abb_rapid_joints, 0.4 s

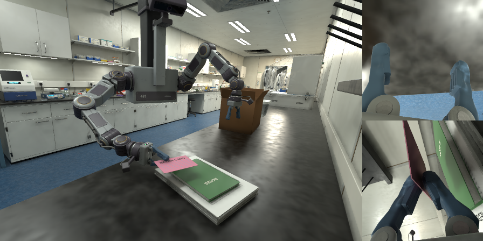R joints 53 48 94 76 -20 -9 -18, 571 -200 87, 83 55 -10, -9 -5 -99, 1. L joints 144 6 -15 102 -6 -42 -11, 410 315 163, 0 0 -100, 0 -100 0, 72. Torso joints 461. Base. Camera 1051 -458 356, -81 54 -23, 54 84 4
T_ROB_R: MoveAbsJ [53.5,48.3,94.2,76.0,-20.2,-9.2,-18.1], vmax, fine, tool0;
T_ROB_R: g_MoveTo 0.8;
T_ROB_L: MoveAbsJ [143.7,5.6,-14.8,101.8,-5.8,-41.6,-11.3], vmax, fine, tool0;
T_ROB_L: g_MoveTo 72.0;
Set_torso [461.2];
Set_base [0.0,0.0,0.0];

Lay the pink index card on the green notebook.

T_ROB_R: MoveAbsJ [53.4,48.8,94.2,76.4,-20.2,-9.3,-18.1], vmax, fine, tool0;
T_ROB_R: g_MoveTo 0.0;
T_ROB_L: MoveAbsJ [143.8,5.4,-14.5,102.2,-5.8,-41.4,-11.0], vmax, fine, tool0;
Set_base [19.1,23.1,5.6];
